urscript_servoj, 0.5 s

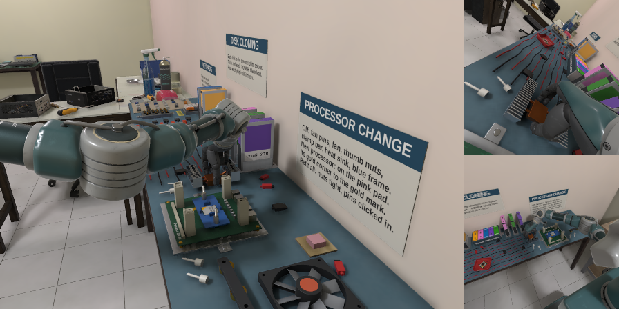R joints 76 21 -80 62 108 -63 -57, 627 26 19, 0 3 -100, 4 100 3, 47, tips 15 16 124, 24 78 125, 6 78 125, -10 40 66, -22 39 60. Torso joints 607. Base. Camera 371 -772 429, 34 86 -38, 93 -37 -1
servoj([1.3222, 0.3752, -1.4009, 1.0775, 1.8765, -1.1010, -0.9870])
rq_move(129)
set_thumb([0.015, 0.016, 0.124])
set_index([0.024, 0.078, 0.125])
set_middle([0.006, 0.078, 0.125])
set_ring([-0.010, 0.040, 0.066])
set_little([-0.022, 0.039, 0.060])
set_torso([0.607])
set_base([0.000, 0.000, 0.0000])

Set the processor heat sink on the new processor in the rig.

rq_move(194)
set_thumb([0.016, 0.031, 0.122])
set_index([0.023, 0.068, 0.124])
set_middle([0.006, 0.067, 0.123])
set_ring([-0.010, 0.040, 0.064])
set_little([-0.021, 0.039, 0.058])
